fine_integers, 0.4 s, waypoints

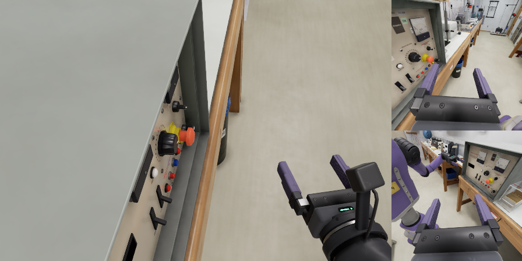R 360 -65 1241, -27 95 -12, 94 29 19, 68. L 259 380 1171, 91 -41 -7, -42 -90 -10, 68. Camera 101 650 1563, 59 -35 -73, -57 -82 -7
35989,-6512,124101,-9548,-15497,-10863,6800,25888,38005,117053,20764,-5619,19797,6800

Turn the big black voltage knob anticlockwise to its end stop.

36004,-6517,120101,-9530,-15493,-10870,6800,25832,38011,113052,20769,-5636,19801,6800
